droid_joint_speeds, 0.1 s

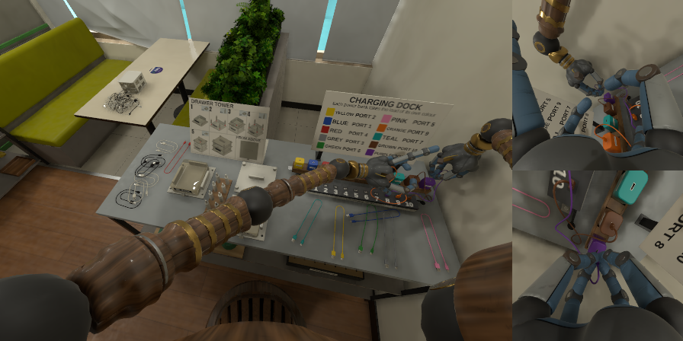R joints 73 72 -88 51 75 -78 10, 629 -824 126, 5 -1 -100, 86 -51 4, 2, tips 0 -8 178, 10 2 179, -1 13 178, -15 -2 179. L joints -35 51 -45 35 141 -38 -21, 553 -610 239, -10 -99 0, -99 10 0, 40, tips 0 30 162, 146 0 157, 0 -30 163, -146 0 158. Torso joints 510. Base. Head 0 54. Camera 111 -8 885, 58 0 -81, 0 -100 0

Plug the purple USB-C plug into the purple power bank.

[0.33, 0.05, -0.45, 0.80, -0.31, 0.43, 0.54, 1.00, 0.000, 0.000, 0.000, 0.000, 0.000, 0.000, 0.000, 0.000, 0.000, 0.000, 0.000, 0.000, 0.02, -0.01, -0.02, 0.05, -0.02, 0.03, 0.03, 0.79, 0.000, 0.000, 0.000, 0.000, 0.000, 0.000, 0.000, 0.000, 0.000, 0.000, 0.000, 0.000, -0.006, 0.000, 0.000, 0.00, 0.00, 0.00]
